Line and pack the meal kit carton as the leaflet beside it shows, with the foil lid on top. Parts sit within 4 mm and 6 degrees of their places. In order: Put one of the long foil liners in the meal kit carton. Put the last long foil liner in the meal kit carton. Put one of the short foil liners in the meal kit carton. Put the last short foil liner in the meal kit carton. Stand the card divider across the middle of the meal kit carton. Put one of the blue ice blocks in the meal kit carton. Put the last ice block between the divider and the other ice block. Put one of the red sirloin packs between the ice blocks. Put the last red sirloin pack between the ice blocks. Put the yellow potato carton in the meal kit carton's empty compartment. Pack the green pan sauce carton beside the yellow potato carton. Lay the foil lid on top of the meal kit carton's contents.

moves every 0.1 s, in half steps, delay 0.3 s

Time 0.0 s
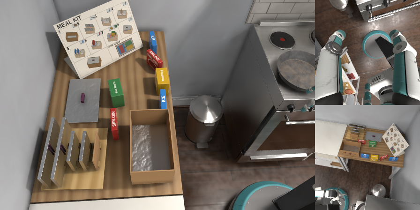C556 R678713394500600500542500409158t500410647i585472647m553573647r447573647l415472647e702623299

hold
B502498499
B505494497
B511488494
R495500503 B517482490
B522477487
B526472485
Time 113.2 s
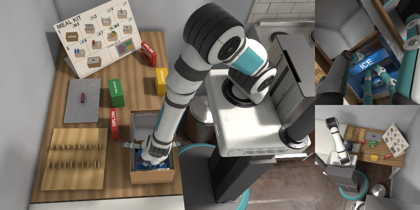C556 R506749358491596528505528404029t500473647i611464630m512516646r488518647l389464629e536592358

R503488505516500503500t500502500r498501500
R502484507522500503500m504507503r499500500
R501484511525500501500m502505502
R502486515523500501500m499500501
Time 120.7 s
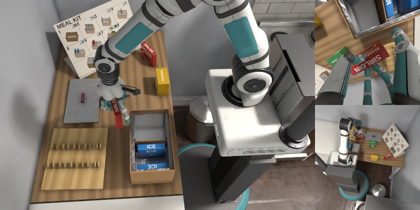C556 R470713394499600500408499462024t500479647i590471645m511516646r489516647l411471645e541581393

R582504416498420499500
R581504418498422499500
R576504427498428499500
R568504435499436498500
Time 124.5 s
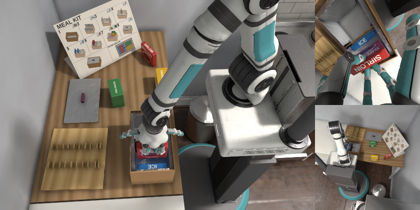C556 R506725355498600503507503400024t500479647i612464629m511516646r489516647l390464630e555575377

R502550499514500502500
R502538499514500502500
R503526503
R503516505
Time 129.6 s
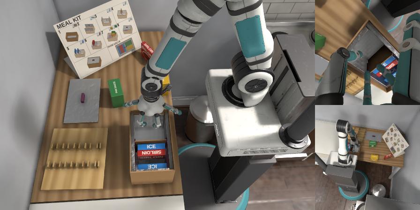C556 R504731392500600499484499401051t500466647i613464629m520527647r480527647l387463629e549577392

R498512625502522501500
R498512625502522501500
R498512623502522501500
R498514623502522499500
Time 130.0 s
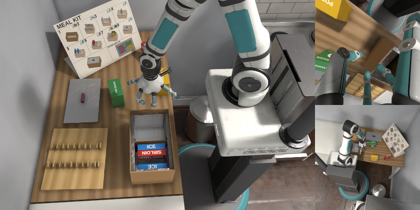C556 R504734420500600499466499406051t500466647i613464629m520527647r480527647l387463629e545580405

R496514622502522499500
R496512622502522501500
R498512623502524501500
R498512623502524501500
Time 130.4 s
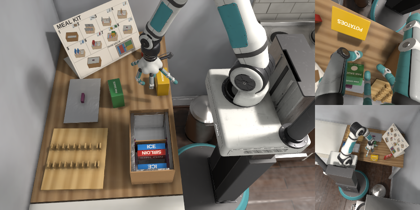C556 R503737447500600499451499413051t500466647i613464629m520527647r480527647l387463629e543585420

R499512621502522501500
R497512620502522499500
R498512618502522499500
R498510608502520501500
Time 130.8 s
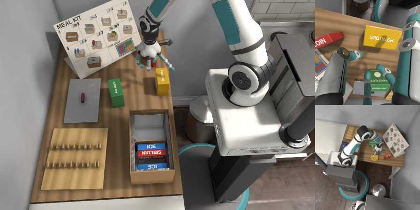C556 R502740474500600499436499423051t500466647i613464629m520527647r480527647l387463629e542593434

R498508596502518501500
R499506573502514501500
R501504551502510501500
R501500523
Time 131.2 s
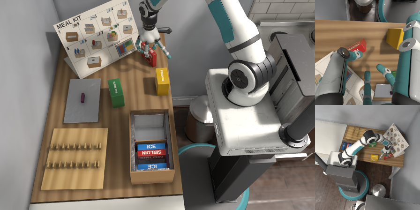C556 R501743501500600499424500435051t500466647i613464629m520527647r480527647l387463629e542604447

hold
R501496498
hold
R502498499
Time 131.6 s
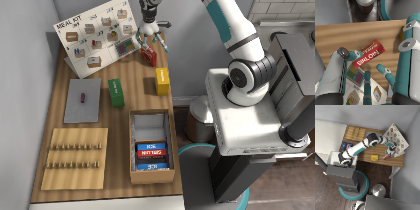C556 R500744513500600499419500441051t500466647i613464629m520527647r480527647l387463629e542611453

hold
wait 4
R502498494
hold
hold
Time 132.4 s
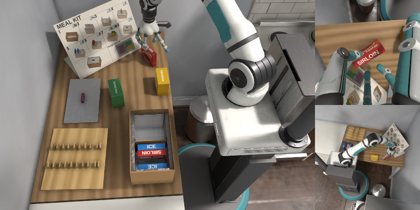C556 R500744513500600500420500441051t500466647i613464629m520527647r480527647l387463629e542610453

hold
R501510496500502500500t500503500m498497500r502497500
R501524496500504500500t500505500m497496500r503496500
R501532498t500505500m497496500r503496500
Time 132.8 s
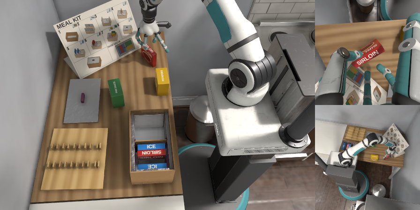C556 R500744513500600500420500441051t500466647i613464629m520527647r480527647l387463629e542610453

R502530499t500505500m497496500r504496500
R503522497t500505500m497496500r504496500
R503514497t500505500m497496500r503495500
Rt500505500m497496500r503495500
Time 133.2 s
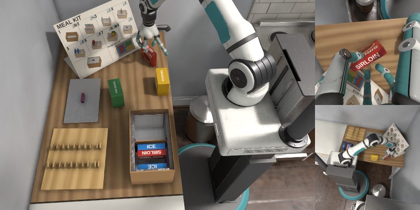C556 R500749513500600500419500442043t500471647i613464629m517524647r482524647l387463629e541613454

Rt500505500m497496500r503495500
Rt500505500m497496500r504495500
Rt500500499m497495500r501499500
Rt500504498m498497498r503496497l501500501
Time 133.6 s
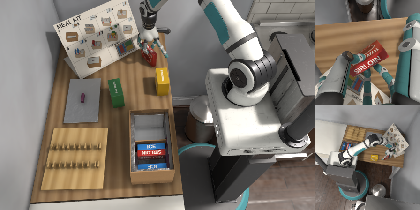C556 R500753512500600500419500442031t500477647i613464629m514520647r486519647l387463629e540616455

Rt500509495i497500502m496494496r505492495l504501504
Rt500515493i494501505m494492494r506490494l506502505
Ri494502505m495491494l506502505
R501492498t500514493i494502505r505490495l506502505
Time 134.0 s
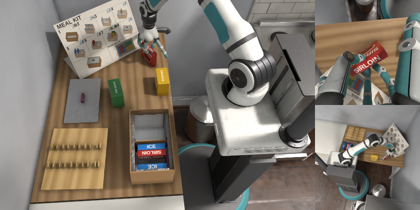C556 R500753512500600500419500442026t500478647i613464629m512517647r488517647l388463629e540616455

R501468498i494502505m496490495l506502505
R503440497i494502505r504489494l506502505
R503414490502498501500i494502504m497490495l506502504
R504400480500496500500i494502504l506502504
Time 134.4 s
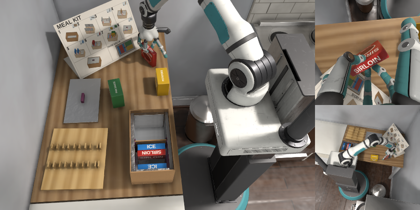C556 R500752512500600500418500442024t500480646i606466635m511517646r489517647l394465635e540616455

R503400461500492500500
R502412438500490500500i495501503r503489495l505502503
R503432413500486500500
R505452395498482499500
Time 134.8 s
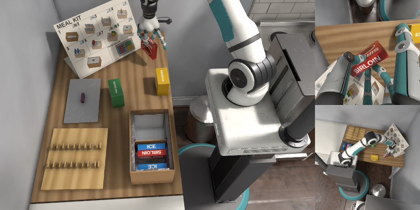C556 R500736510500600500419500441024t500479646i599468640m511516646r489516646l401468640e544604449

R506468385498478499500i498501501m498490496l503501501
R504478382498478499500
R505482380498478499500r503489495l503501501
R505482380500478500500i498501501r502488495l503501501
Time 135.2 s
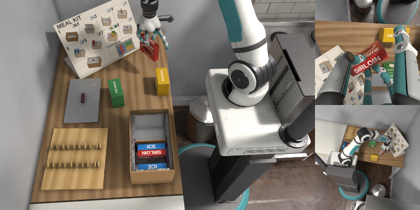C556 R501720489500600501428500431024t500479647i595469643m511516646r489516646l406469643e549589434

R507480381500478500500
R507480381498478499500
R505482380498480499500
R504482382498480501500
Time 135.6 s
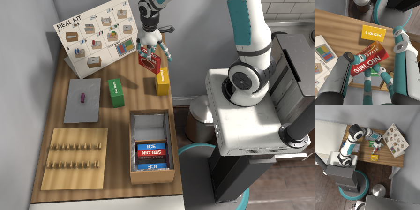C556 R502716463500600501441501420024t500479647i593470644m511516646r489516646l410471644e554579419

R504482382498478501500
R505482380498478499500i499500500m499489496r502488495
R505482380498478499500
R504482382498478499500i498501500
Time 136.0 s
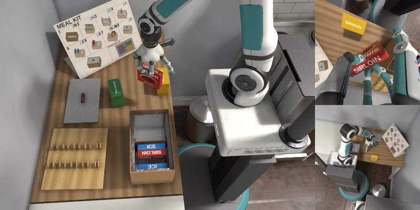C556 R503712436500600501454501411024t500479647i592470644m511516646r489516647l411471645e561573405

R504482384498478499500
R504482382498478499500
R502482382498480501500
R502482382498480501500
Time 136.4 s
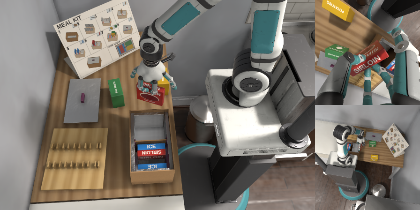C556 R504709409500600501470501405024t500479647i590471645m511516646r489516647l411471645e569570395

R502482382496478499500i500500501m500489495r501488494
R502482384496478499500
R502484384498478499500
R503492388498480499500t500515492r500488495
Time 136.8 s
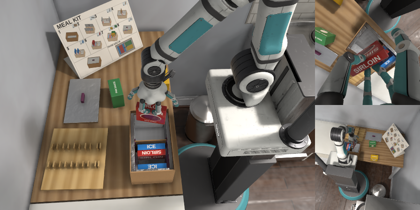C556 R505705383500600501486501401024t500479647i589471644m511516646r489516647l411471645e575569390

R501518408498484499500
R500542437498488499500
R499546468
R499538489
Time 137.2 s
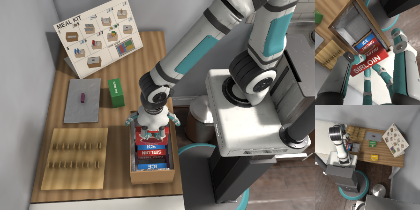C556 R506704358500600501502501400024t500479647i589471645m512515646r489515646l411471645e574570387

R500520500498500501500
hold
Rm501490496r499489496
R502498501
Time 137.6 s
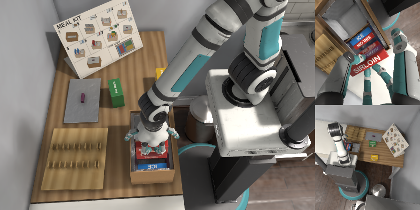C556 R506713351500600501506501400024t500479647i589471645m511515646r489515646l411471645e565572381

Ri503499498l494498497
Rt500513493i505498497r500490496l492498496
Ri506498496l492498496
Ri507498496l493498496
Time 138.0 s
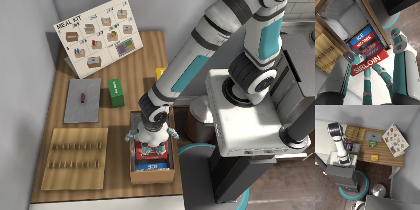C556 R506714351500600500506500400024t500479647i589471645m512515646r488515646l411471645e564572380

Ri507498496l494498496
Ri507498496l495498496
Ri505498496m500490496l495498496
Ri504498497l495498496
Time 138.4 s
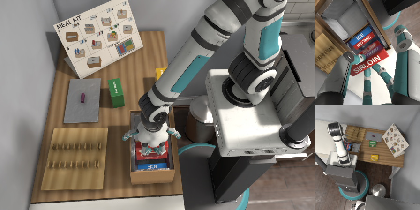C556 R506714351500600500506500400024t500478647i596469641m512515646r488515646l401468640e564572380

hold
hold
hold
hold
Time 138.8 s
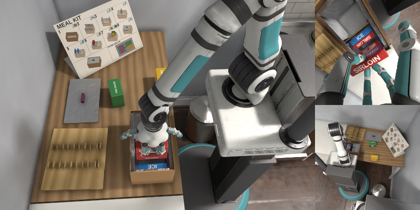C556 R506714351500600500506500400024t500478647i603467637m512515646r488515646l396466635e564572380

R500498506
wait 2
R503496503
hold
R503500503
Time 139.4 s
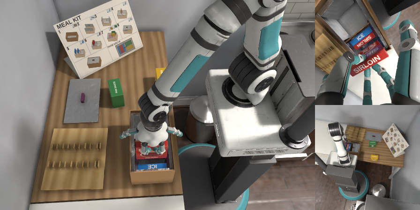C556 R506714351500600500506500400024t500478647i604466636m512515646r488515646l394466634e564572380

R502512501502500501500
R502526499506500500500
R502540501
R501548502502500501500
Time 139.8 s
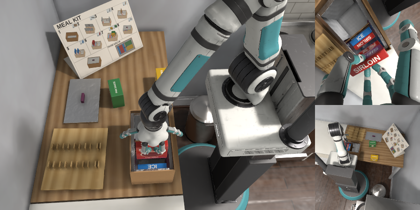C556 R506714351500600500506500400024t500478647i604466636m512515646r488515646l394466634e564572380

R501550502
R501548502
R501550502
R503554503
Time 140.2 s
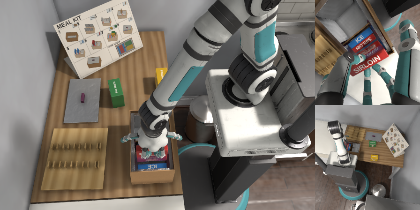C556 R506723351500600504506504400024t500478647i604466636m512515646r488515646l394466634e556575376

R503558503
R502556501
R502538499502500501500
R503520497504500501500
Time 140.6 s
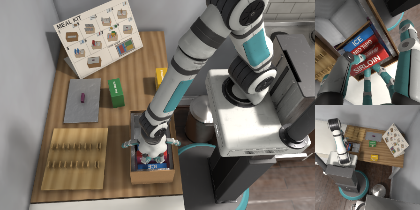C556 R506735351500600504506504400024t500478647i604466636m512515646r488515646l394466634e546581370

R504508495504500501500
R502500494506500502500
R501498496
hold
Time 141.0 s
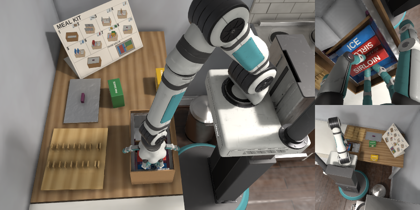C556 R506745351500600505506505400024t500478647i604466636m512515646r488515646l394466634e538587365

hold
Rt500511494i503499498m499493497r501493497l496499497
Rt500504498i501500499m500497499r500497499l498499499
Rt500499500i499500500m501500500r499500500l501500501
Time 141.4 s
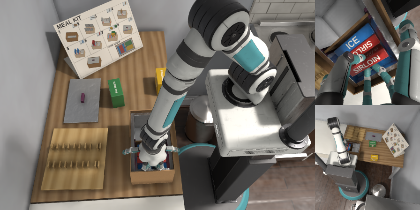C556 R506745350499600508506508401024t500478647i604466636m512515646r489515646l394466634e538587363

Rm501501500r499501500
Rl502501501
Rt500500499m501502500r499502500
Rt500497500i501500500m502503500r498503500
Rt500498500i502500499m502503500r497504500l499499499
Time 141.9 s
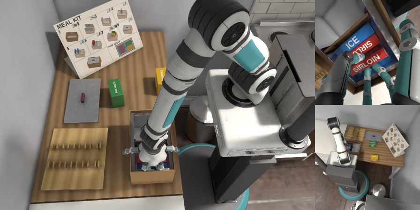C556 R506745349499600508506508401026t500475648i603466636m512515646r488515646l393465634e538587363

Ri504499497m502503501l496499498
Rm502503501r498503501
R501500502m502503501
R503500505r499502501
